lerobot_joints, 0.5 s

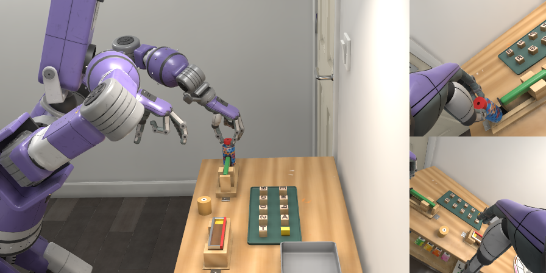R joints 154 27 -78 135 -87 100 -72, 355 -16 255, 0 0 -100, 100 0 0, 96, tips 15 -12 123, 24 105 124, 6 106 125, -10 40 66. L joints -11 107 41 122 70 -54 51, 504 290 112, -1 0 -100, -100 7 1, 19, tips 14 -28 124, 24 -62 125, 6 -63 125, -10 -43 56. Torso joints 326. Base. Camera 614 -1277 796, -11 91 -39, 99 8 -8
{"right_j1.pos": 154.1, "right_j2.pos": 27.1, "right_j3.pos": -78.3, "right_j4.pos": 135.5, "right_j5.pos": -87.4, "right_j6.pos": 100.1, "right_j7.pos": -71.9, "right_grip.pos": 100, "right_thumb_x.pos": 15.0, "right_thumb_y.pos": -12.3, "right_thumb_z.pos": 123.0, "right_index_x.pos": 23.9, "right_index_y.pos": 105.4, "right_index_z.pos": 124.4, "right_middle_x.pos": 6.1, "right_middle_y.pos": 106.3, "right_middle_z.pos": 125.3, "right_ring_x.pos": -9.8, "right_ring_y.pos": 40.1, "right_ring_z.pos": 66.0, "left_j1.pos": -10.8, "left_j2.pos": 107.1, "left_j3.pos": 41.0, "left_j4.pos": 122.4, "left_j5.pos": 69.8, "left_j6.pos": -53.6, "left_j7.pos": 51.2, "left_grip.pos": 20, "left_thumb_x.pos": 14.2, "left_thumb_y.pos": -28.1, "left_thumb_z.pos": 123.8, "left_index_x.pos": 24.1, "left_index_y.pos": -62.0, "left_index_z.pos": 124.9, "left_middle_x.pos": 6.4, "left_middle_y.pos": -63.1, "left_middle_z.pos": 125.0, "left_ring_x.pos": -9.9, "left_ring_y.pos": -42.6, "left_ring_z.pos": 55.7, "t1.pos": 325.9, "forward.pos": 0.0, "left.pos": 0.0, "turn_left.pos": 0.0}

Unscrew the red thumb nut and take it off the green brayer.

{"right_j1.pos": 154.0, "right_j2.pos": 27.1, "right_j3.pos": -78.5, "right_j4.pos": 135.6, "right_j5.pos": -87.5, "right_j6.pos": 100.1, "right_j7.pos": -71.8, "right_grip.pos": 100, "right_thumb_x.pos": 14.9, "right_thumb_y.pos": -12.0, "right_thumb_z.pos": 123.1, "right_index_x.pos": 23.6, "right_index_y.pos": 105.5, "right_index_z.pos": 124.3, "right_middle_x.pos": 5.4, "right_middle_y.pos": 106.3, "right_middle_z.pos": 125.3, "right_ring_x.pos": -9.8, "right_ring_y.pos": 40.1, "right_ring_z.pos": 65.9, "left_j1.pos": -20.2, "left_j2.pos": 128.4, "left_j3.pos": 47.8, "left_j4.pos": 119.3, "left_j5.pos": 70.6, "left_j6.pos": -87.0, "left_j7.pos": 120.5, "left_grip.pos": 5, "left_thumb_x.pos": 16.8, "left_thumb_y.pos": -44.6, "left_thumb_z.pos": 118.9, "left_index_x.pos": 22.8, "left_index_y.pos": -55.3, "left_index_z.pos": 123.0, "left_middle_x.pos": 5.9, "left_middle_y.pos": -55.0, "left_middle_z.pos": 121.9, "left_ring_x.pos": -9.9, "left_ring_y.pos": -42.2, "left_ring_z.pos": 55.8, "t1.pos": 326.9, "forward.pos": -0.2, "left.pos": -0.1, "turn_left.pos": 0.0}
